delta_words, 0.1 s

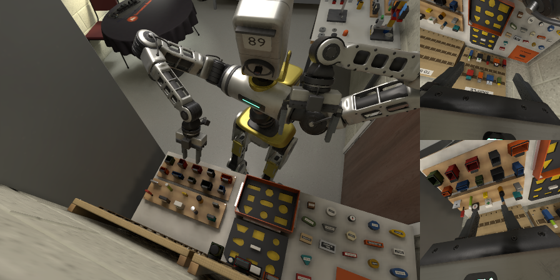R -173 731 384, -17 91 -38, 90 -1 -43, 50. L 193 502 318, -15 84 -51, 96 0 -29, 110. Base. Camera 969, -11 84 53, 99 13 0

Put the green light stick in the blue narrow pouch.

R left 21 down 42 near 2 tipnear 3 ccw 3 tipleft 2 L right 0 tipaway 0 B500500500
